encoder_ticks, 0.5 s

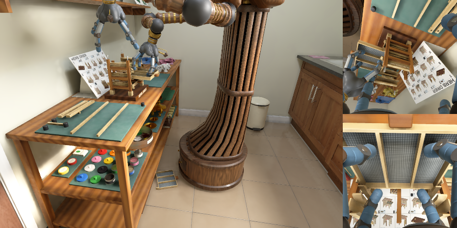R joints 7 86 -95 112 66 -97 73, 561 133 984, 34 -8 -94, 80 54 24, 112, tips 0 -67 179, 67 0 179, 0 65 179, -66 0 179. L joints 66 90 -71 96 103 -98 -91, 675 405 1181, 5 -25 -97, 56 81 -18, 180, tips 0 100 179, 146 0 157, 0 -99 179, -145 0 158. Torso joints 333. Base. Camera 427 1475 1302, -3 -90 -44, -100 4 0
2127,3029,968,3321,2804,946,2874,112,0,-67,179,67,0,179,0,65,179,-66,0,179,2803,3072,1239,3146,3221,931,1012,180,0,100,179,146,0,157,0,-99,179,-145,0,158,333,0,0,2048

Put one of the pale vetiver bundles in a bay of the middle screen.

2110,3058,992,3361,2849,918,2923,113,0,-67,179,67,0,179,0,66,179,-66,0,179,2804,3068,1236,3148,3217,933,1011,180,0,100,179,146,0,157,0,-100,179,-146,0,158,338,0,0,2048
